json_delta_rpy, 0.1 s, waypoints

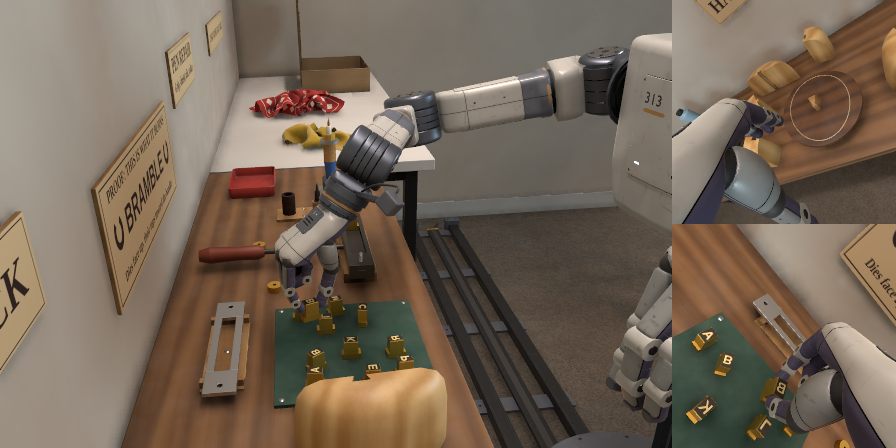R 659 -66 80, 0 0 -100, 99 11 0, 7, tips 15 30 124, 16 60 125, 6 44 67, -10 40 60, -21 40 54. L 490 400 271, 0 0 -100, -100 0 0, 96, tips 15 12 123, 21 -106 124, 4 -106 125, -13 -107 122, -28 -104 102. Base. Camera 818 654 539, -25 -87 -42, -96 29 -3

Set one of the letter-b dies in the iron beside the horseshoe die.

{"right": {"position": {"x": -22.1, "y": -40.8, "z": 22.5}, "rotation": {"roll": 0.0, "pitch": 0.1, "yaw": 0.5}, "grip": 0.00, "thumb": {"thumb_x": 1.0, "thumb_y": 12.5, "thumb_z": -3.3}, "index": {"index_x": 1.7, "index_y": -12.8, "index_z": -4.3}, "middle": {"middle_x": 0.0, "middle_y": 0.0, "middle_z": -2.2}, "ring": {"ring_x": 0.0, "ring_y": 1.0, "ring_z": -2.1}, "little": {"little_x": 0.0, "little_y": 1.0, "little_z": -1.5}}, "left": {"position": {"x": -0.3, "y": -0.2, "z": 0.2}}, "base": {"forward": -0.1, "left": -0.5, "turn_left": 0.0}}
